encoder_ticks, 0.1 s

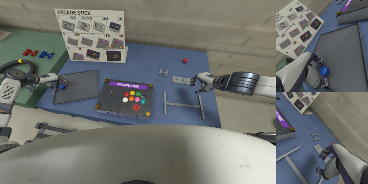R joints 6 102 -36 138 37 -38 65, 384 -337 162, 0 0 -100, 99 15 0, 32, tips 15 23 124, 24 70 125, 6 71 125, -10 40 66, -21 39 59. L joints 18 56 -12 63 91 -66 -67, 517 527 34, 0 0 -100, -75 66 0, 46, tips 15 -16 124, 24 -77 125, 6 -77 125, -10 -40 66, -22 -39 59. Torso joints 696. Base. Head -3 62. Camera 115 -3 648, 47 -2 -88, -5 -100 0
2114,3204,1639,3618,2466,1621,2784,32,15,23,124,24,70,125,6,71,125,-10,40,66,-21,39,59,2257,2680,1915,2759,3078,1297,1286,46,15,-16,124,24,-77,125,6,-77,125,-10,-40,66,-22,-39,59,696,0,0,2048,2015,2752

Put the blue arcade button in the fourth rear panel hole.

2114,3204,1639,3618,2466,1621,2784,32,15,23,124,24,70,125,6,70,125,-10,40,66,-21,39,59,2256,2678,1916,2758,3077,1300,1284,45,15,-16,124,23,-77,125,6,-77,125,-10,-40,66,-21,-39,58,696,0,0,2048,2015,2752
